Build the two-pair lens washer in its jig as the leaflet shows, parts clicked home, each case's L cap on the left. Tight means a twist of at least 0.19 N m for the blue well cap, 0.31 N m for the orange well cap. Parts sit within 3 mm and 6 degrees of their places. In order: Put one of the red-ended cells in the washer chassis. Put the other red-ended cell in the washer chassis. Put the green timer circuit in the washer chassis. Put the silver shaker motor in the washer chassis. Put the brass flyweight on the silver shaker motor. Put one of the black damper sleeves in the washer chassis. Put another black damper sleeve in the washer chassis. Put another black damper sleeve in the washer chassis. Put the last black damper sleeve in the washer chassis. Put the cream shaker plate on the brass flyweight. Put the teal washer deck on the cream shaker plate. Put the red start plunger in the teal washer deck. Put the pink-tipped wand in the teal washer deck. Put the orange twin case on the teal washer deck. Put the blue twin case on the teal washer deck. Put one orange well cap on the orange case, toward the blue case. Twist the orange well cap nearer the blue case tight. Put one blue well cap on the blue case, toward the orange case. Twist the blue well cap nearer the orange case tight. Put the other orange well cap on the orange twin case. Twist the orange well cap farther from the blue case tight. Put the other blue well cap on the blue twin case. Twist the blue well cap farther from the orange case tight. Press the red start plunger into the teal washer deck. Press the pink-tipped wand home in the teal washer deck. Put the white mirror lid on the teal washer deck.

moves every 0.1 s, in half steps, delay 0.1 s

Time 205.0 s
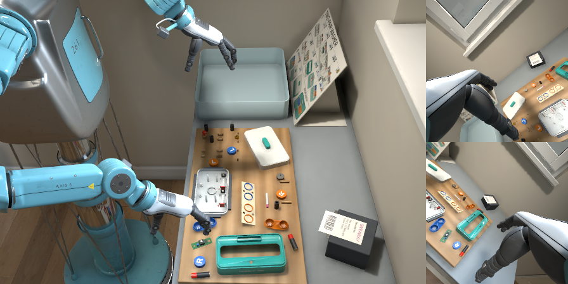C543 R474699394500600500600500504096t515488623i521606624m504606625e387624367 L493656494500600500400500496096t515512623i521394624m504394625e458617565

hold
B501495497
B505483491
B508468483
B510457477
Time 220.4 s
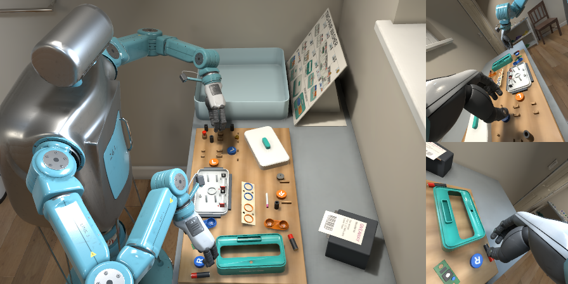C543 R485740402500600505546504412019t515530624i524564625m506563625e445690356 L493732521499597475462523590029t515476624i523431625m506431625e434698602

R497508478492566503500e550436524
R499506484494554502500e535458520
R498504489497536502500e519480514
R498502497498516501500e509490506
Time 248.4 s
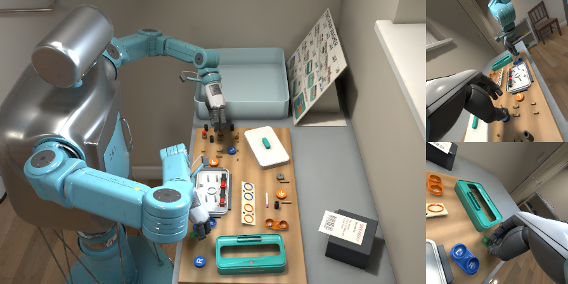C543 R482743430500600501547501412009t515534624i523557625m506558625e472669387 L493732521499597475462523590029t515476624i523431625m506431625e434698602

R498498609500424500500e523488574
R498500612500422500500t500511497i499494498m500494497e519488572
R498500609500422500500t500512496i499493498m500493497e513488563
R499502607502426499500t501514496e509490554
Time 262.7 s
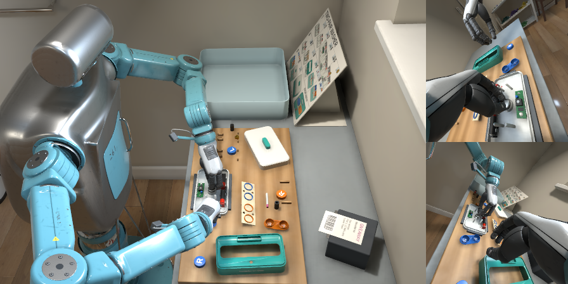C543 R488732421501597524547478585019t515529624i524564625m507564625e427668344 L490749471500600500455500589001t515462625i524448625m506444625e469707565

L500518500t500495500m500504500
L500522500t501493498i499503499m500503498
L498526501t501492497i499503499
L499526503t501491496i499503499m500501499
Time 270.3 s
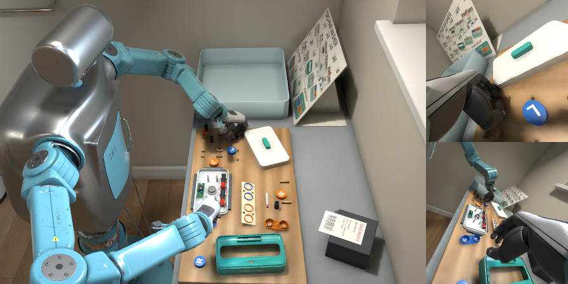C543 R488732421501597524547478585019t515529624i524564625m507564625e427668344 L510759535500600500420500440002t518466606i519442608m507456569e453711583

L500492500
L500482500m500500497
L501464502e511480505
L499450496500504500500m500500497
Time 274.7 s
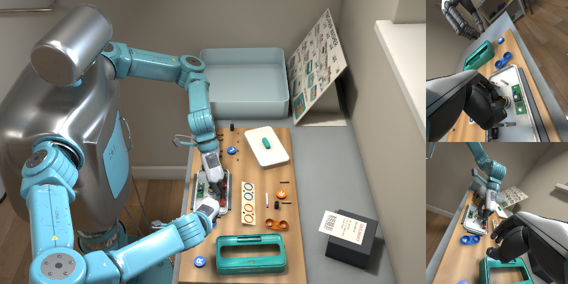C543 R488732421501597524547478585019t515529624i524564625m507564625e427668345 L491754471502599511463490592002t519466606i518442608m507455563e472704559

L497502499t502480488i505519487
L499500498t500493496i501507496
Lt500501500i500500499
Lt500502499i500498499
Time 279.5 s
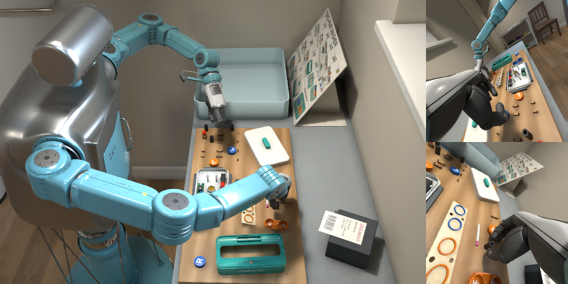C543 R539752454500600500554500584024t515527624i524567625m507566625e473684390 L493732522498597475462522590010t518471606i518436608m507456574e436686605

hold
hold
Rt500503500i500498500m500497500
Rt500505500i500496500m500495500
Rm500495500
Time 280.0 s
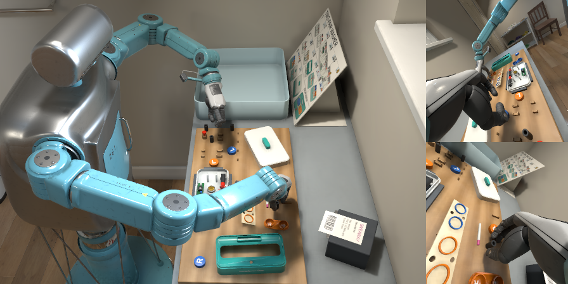C543 R539752454500600500554500584020t515530624i524565625m507564625e473684391 L493732522498597475462522590010t518471606i518436608m507456574e436686605

Rt500504500i500496500m500495500
Rt500504500i500496500m500495500
Rt500504500i500496500m500495500
Rt500504500i500496500m500495500
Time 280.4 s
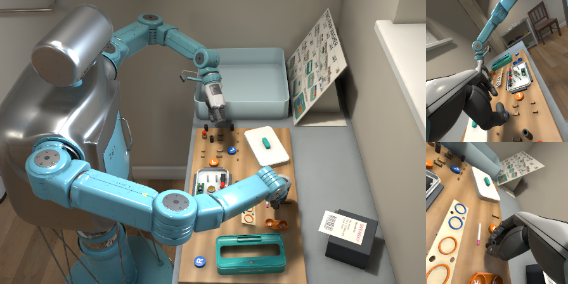C543 R539752454500600500554500584009t515535624i524560625m507558625e473684390 L493732522498597475462522590010t518471606i518436608m507456574e436686605

Rt500504500i500495500m500495500
Rt500499500i500501500m500494500
R500502500t500504498i499498499m500498498
Rt501513496i499495498m499496497
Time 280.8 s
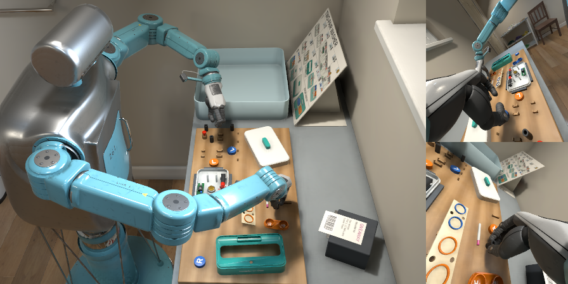C543 R539752454500600500554500584007t515534625i524559625m507554626e473684390 L493732522498597475462522590010t518471606i518436608m507456574e436686605

Rt501516495i499493498m499496497
R500500500
Ri498493498m500494498
Ri498491497m500495498
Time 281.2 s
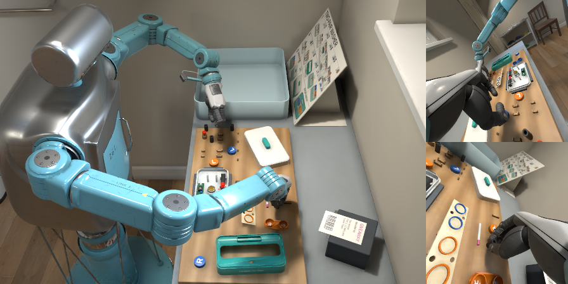C543 R539752454500600500554500584002t515539623i525559626m506552624e473684391 L493732522498597475462522590010t518471606i518436608m507456574e436686605

Rt502512496i497490496
Ri497489496
R500498500t502513495e503488501
R500482500t502514495i498489496e502480496
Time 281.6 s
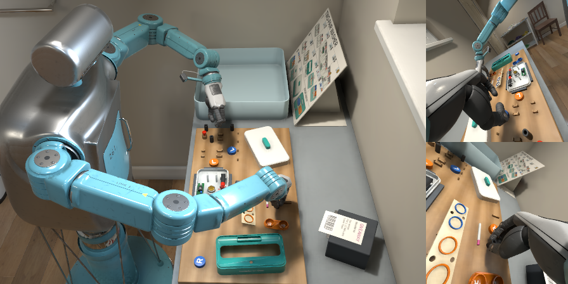C543 R538752453500600500554500584001t515539624i524559626m506551624e473683391 L493732522498597475462522590010t518471606i518436608m507456574e436687605

R496462501
R478444503t502515495i498488496
R456436506
R426456508t502516494i497487495m500496498
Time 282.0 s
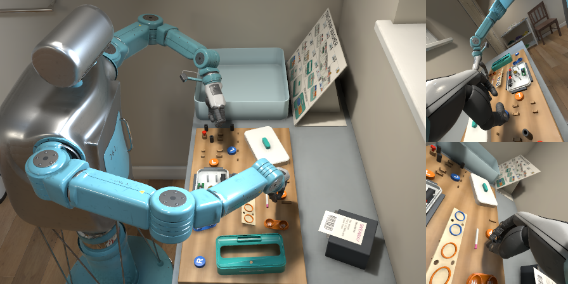C543 R534741454501600500554500584001t515539624i525559626m506551624e472675385 L493732522498597475462522590010t518471606i518436608m507456574e436687605

R403484514t503516494e478452457
R393498516
R390500516
R390502516
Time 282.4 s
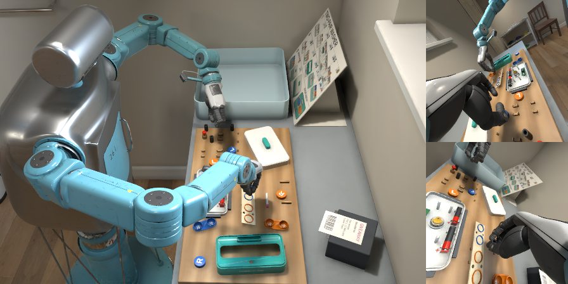C543 R512739457501600500554500584000t515539624i525559626m506551624e467666377 L493732522498597475462522590010t518471606i518436608m507456574e436687605

R392502514
R399500514498502501500
R411502514
R435508510e497512495
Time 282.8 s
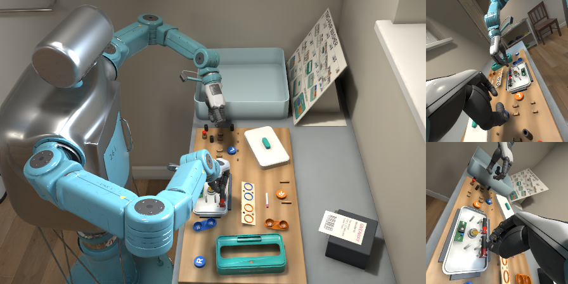C543 R490739460501600499555500583000t515539624i525559626m506551624e464668372 L493732522498597475462522590010t518471606i518436608m507456574e436687605

R461514507501500502500e500510500
R482512502i496486495
hold
R500500500
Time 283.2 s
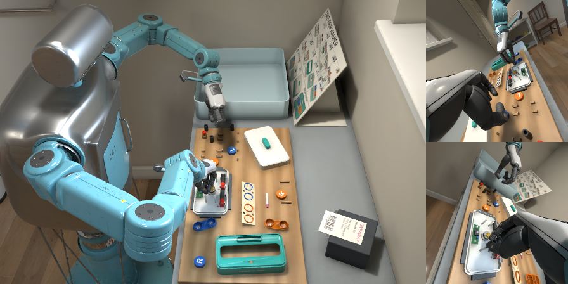C543 R485741461501600500555500583001t515539624i524559626m506551624e464669372 L493732522498597475462522590010t518471606i518436608m507456574e436687605

Ri497485494m500498499
hold
hold
R501502494509500503500
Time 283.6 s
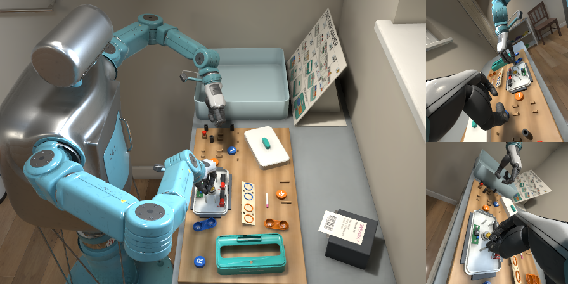C543 R485741461500600500555500583000t515539624i525559626m506551624e464669372 L493732522498597475462522590010t518471606i518436608m507456574e436687605

R501506490515500504500
R499514491512500504500
R498520497
R500528500
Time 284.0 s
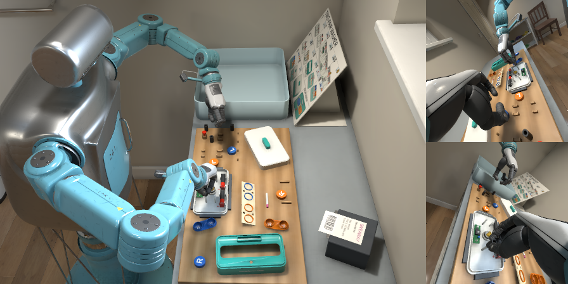C543 R485744460498600508555495583000t515539624i525559626m506551624e461673368 L493732522498597475462522590010t518471606i518436608m507456574e436687605

R500534500
R500534500
R500528500
R500516500
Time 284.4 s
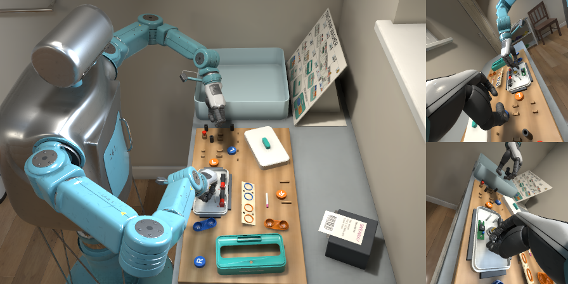C543 R485751460498600508555495583000t515539624i525559626m506551624e461678369 L493732522498597475462522590010t518471606i518436608m507456574e436687605

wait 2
Rt502513496i497488496m500499500
Rt501504499i499496499
Rt500499500i500501500m500501500
Rt500499500i500501500m500502500
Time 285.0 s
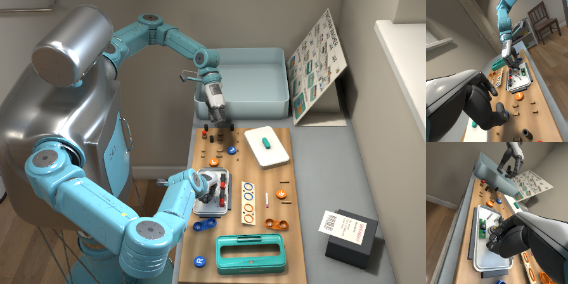C543 R485751460498600508555495583002t515539624i525560626m506551624e461679369 L493732522498597475462522590010t518471606i518436608m507456574e436687605

Rt500498500i500502500m500503500
Rt500498500i500502500m500503500
R500500500500498500500t500494499i499505499m500509500
Rt500494500i499505499m500512501
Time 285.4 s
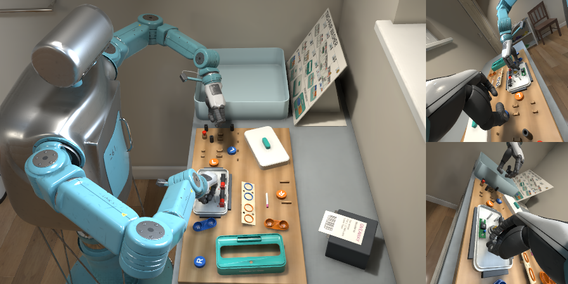C543 R485751459498600508555495583007t515536624i525563626m506554624e461678369 L493732522498597475462522590010t518471606i518436608m507456574e436687605

Ri499503499m500513501
Rt500497501i499499500m500506501
Rm500500501
Rt500499500 Lt500502505i499496506m499500504
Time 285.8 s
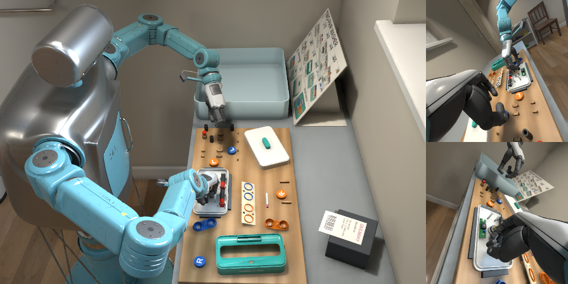C543 R485751460498600508554495584020t515530624i524565625m506566625e461678369 L493732522498597475462522590010t518471606i518436608m507456574e436687605

Ri500499500 Lt500513514i499484514m499497520
Lt501528518i501470517m498477542
Lt498535512i504469510m500445545
Lt498528503i506479502m500450529
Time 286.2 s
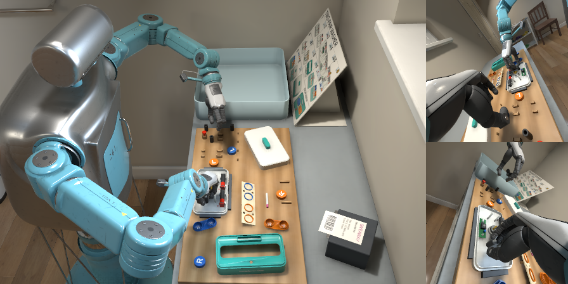C543 R485751460498600508554495584019t515530624i524564625m506564626e461678369 L493732522498597475462522590046t518490623i517411626m505446607e436687605

Lt497515498i506489498m502460508
Lt498507499m501481500
Li502497499
hold
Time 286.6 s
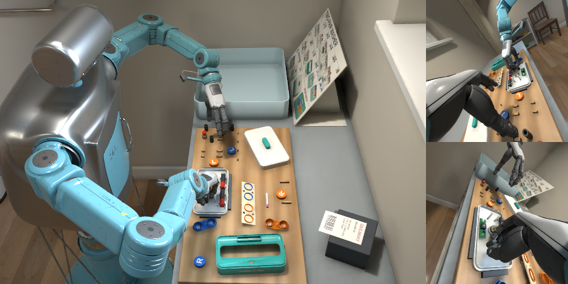C543 R485751460498600508554495584019t515530624i524564625m506564626e461678369 L493732522498597475462522590096t515512623i524395625m506396626e436687605

hold
hold
R500474500 L498506511511506498500t500492502i500506501m500503500
R500448493 L494514521519512497500t500486502i500512501m500509500
R504442456504498499500e464446461 L492516524524516496500t500484501i500514501m500511500
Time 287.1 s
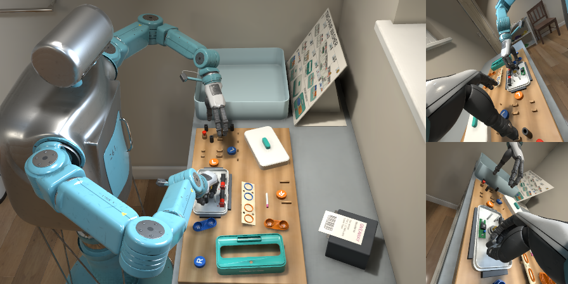C543 R485748459498600508554495584019t515530624i524564625m506564626e460674367 L493733523499598480465518592096t515509624i524398625m506395625e436686605

R507450416511494498500e431442433 L492518527524516496500t500488500i500512500m501511500
R507462402513494498500e418452432 L493516522521514498500t500491500i500511500m501512500
R507472406512494497500e421468442 L495512518518512498500t500489500i500511500m500512500
R511476408512494497500e413506442 L497508514513510498500t500487500i500511500m500512500
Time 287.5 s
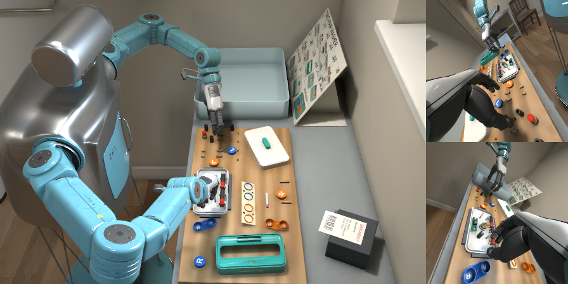C543 R486738443499599515551488585019t515530624i524564625m506564626e444664354 L491737529500600496476504597065t515493625i524415626m507410626e437686604

R511478408512494497500e407538444 Lt500489500i500512500m500512500
R505478415511494498500e416536457 Lt500491500i500512500m500512500
R503484436508494497500e443526476 Lt500491500i500507500m500513500
R503490462e472510490 Lt500492500i500506500m500506500
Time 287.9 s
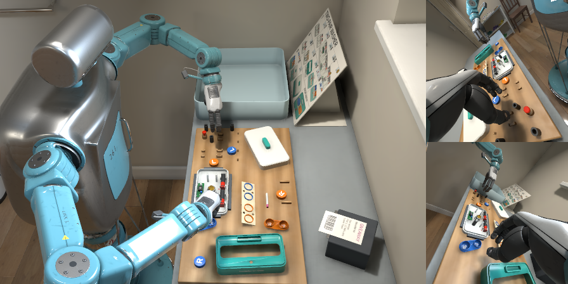C543 R488733425501597523548479585019t515530624i524564625m506564626e427671344 L491737530500600500479500598037t515480625i524429626m506425626e438686604

R503498483502498499500 Lt500496500m500506500
Lt500498499m500503499
L498500501t501489497i499507498m500508498
Lt500499500i500501500m500501500
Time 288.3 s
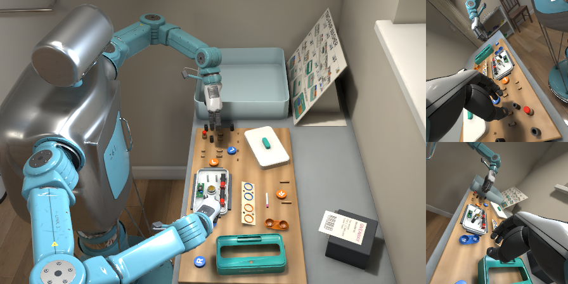C543 R488732421502597525546477586019t515530624i524564625m506564626e426672344 L491738531500600500479500598025t515474624i524433626m506433625e438686604

Li500499500
hold
hold
L494524499
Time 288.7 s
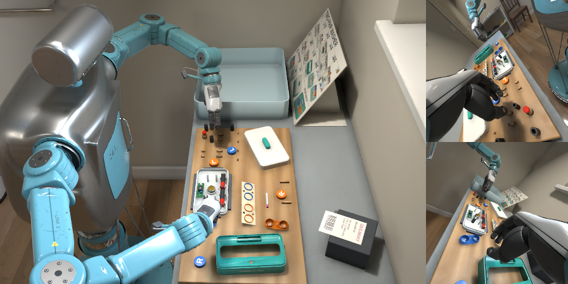C543 R488732421502597525546477586019t515530624i524564625m506564626e426672344 L491738531500600500479500598023t515472624i524434625m506434625e438686604

L489546498
L489556498
L493554500
L497542499
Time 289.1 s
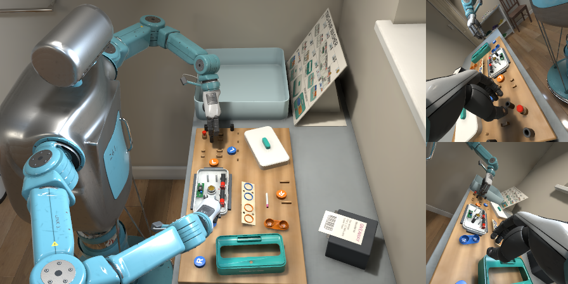C543 R488732421502597525546477586019t515530624i524564625m506564626e426672344 L489747530500600500479500598024t515473625i524434625m506434625e437689604

L500528500
L500514500
hold
hold
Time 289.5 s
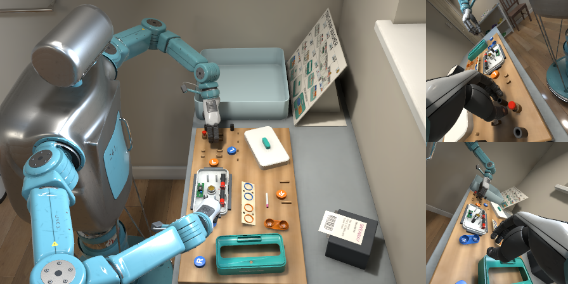C543 R488732421502597525546477586019t515530624i524564625m506564626e426672344 L489752530500600500479500598024t515473625i524434625m506434625e437691604

Lt500497500i500502500m500503500
Lt500494500i500505500m500505500
Lm500505500
Lt500495500i500505500m500505500
Lt500495500i500505500m500505500
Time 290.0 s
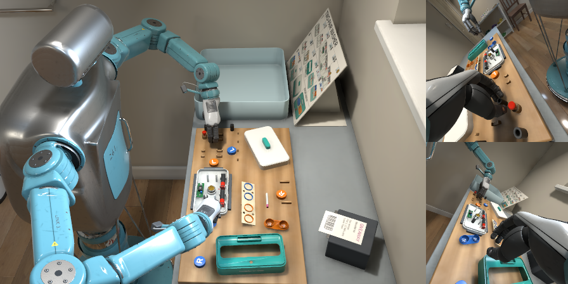C543 R488732421502597525546477586019t515530624i524564625m506564626e426672344 L489752530500600500479500598014t515468625i524438625m506438625e437690604

Lt500495500i500505500m500505500
Lt500495500i500505500m500506500
Lt500500499i500500499m500506500
Lt501494498i499503499m500502499
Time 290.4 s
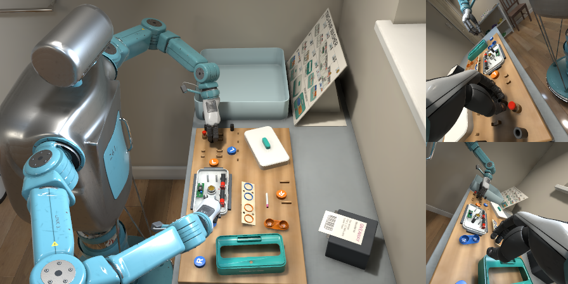C543 R488732421502597525546477586019t515530624i524564625m506564626e426672344 L489752530500600500479500598007t515465625i524442626m507444626e437690604

Lt502486495i499506498m499504497
Lt502483495i499507498
Lt501486495m499505496
Li498508497m500506497
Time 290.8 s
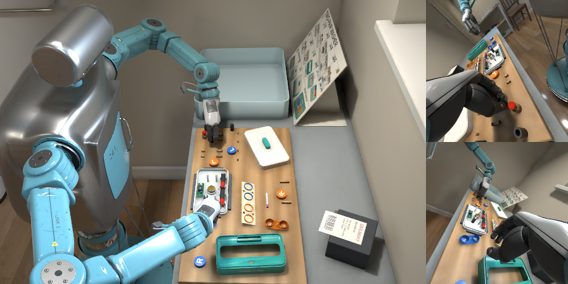C543 R488732421502597525546477586019t515530624i524564625m506564626e426672344 L489752530500600500479500598004t515462624i524442626m506444625e437690604

Lt502488496
hold
L500496500
L500482500
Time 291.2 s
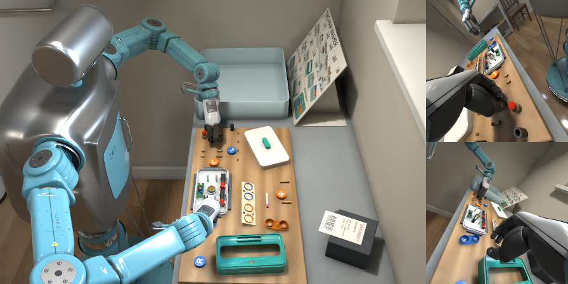C543 R488732421502597525546477586019t515530624i524564625m506564626e426672344 L489752530500600500479500598004t515462624i524443625m506444625e437690604

L501464497
L499446488500498500500t502486495i498508497
L498436472500496500500i498509497e513480498
L496454440500490500500t502485495m500507497
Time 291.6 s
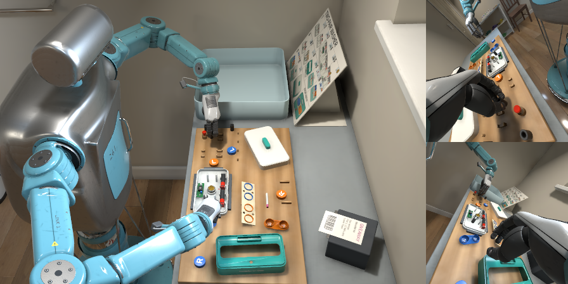C543 R488732421502597525546477586019t515530624i524564625m506564626e426672344 L489743528500600500478500598004t515462624i524443625m506444625e438687604

L496482411500486500500
R500500500 L494498398500484500500
L495500395500484500500t503484494
L493500396498484501500i498510496m499508496
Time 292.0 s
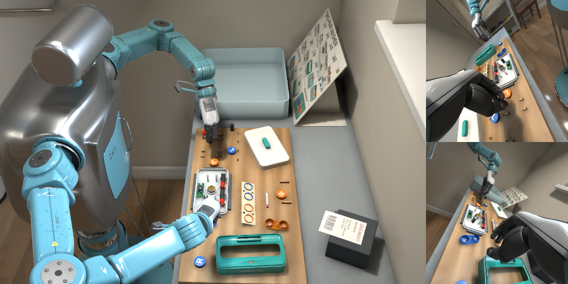C543 R488732421502597525546477586019t515530624i524564625m506564626e426672344 L488739510500600501468499595004t515462624i524443626m507444625e451693595

L493500399498484501500
L494500405499484498500t503483494i497511496
L495500417499486498500t503482493m499509496e551522432
L496508443500490500500
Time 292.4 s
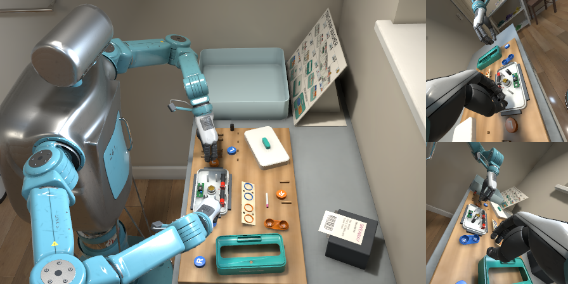C543 R488732421502597525546477586019t515530624i524564625m506564626e426672344 L487739489500600500458500591003t515462624i524443625m507444625e464699580

L498514468
L498512487
L499504496
hold
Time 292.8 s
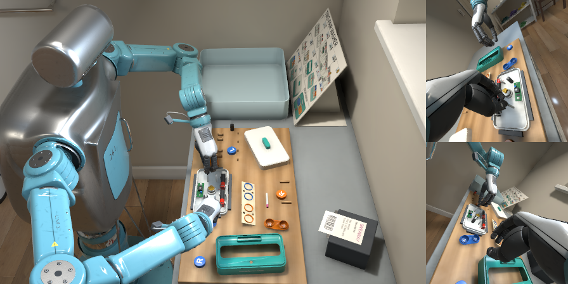C543 R488732421502597525546477586019t515530624i524564625m506564626e426672344 L486741482500600501455499589003t515462624i524443626m506445625e466701575

L500500500
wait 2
L498504504491498497500
L497508507484498494500
L497514507488500496500
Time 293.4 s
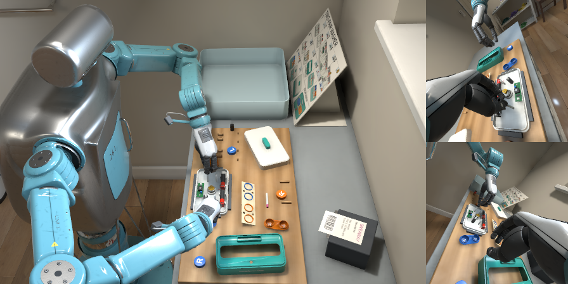C543 R488732421502597525546477586019t515530624i524564625m506564626e426672344 L486742482501600496454504589003t515462624i524443626m506445625e463703578

L498520501
L502528499
L502534499
L500534500
